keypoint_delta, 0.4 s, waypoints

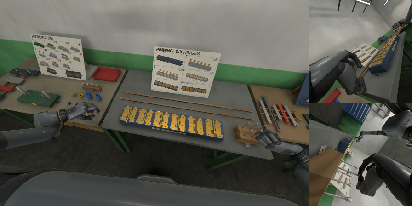R 523 550 236, -25 7 96, -95 -21 -23, 0, tips 17 36 107, 25 54 109, 6 44 65, -13 42 58. L -329 581 350, 55 77 32, -67 64 -38, 15, tips 17 -24 108, 26 -68 109, 6 -44 75, -13 -40 67. Base. Head 6 54. Camera 675, 0 81 59, 100 0 0

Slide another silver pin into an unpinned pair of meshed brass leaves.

R489458490499499500499499500t501505498i500493496m500501499r500501499 L500500500497503498503497501t500501501i500500500m500500500r500500500 B500500500 E501500
